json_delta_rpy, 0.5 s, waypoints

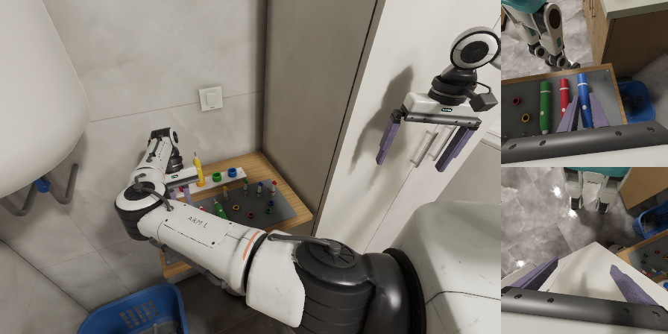R 441 7 270, 0 0 -100, 0 100 0, 128. L 311 586 44, -39 -28 -88, -58 81 0, 24. Base. Camera -83 301 631, 75 16 -64, 21 -98 0

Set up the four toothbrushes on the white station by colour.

{"right": {"position": {"x": -0.2, "y": -0.1, "z": 0.1}}, "left": {"position": {"x": 63.6, "y": -18.2, "z": 97.3}, "rotation": {"roll": 16.8, "pitch": -24.7, "yaw": -6.1}, "grip": 0.01}, "base": {"forward": -0.1, "left": -0.1, "turn_left": 0.0}}
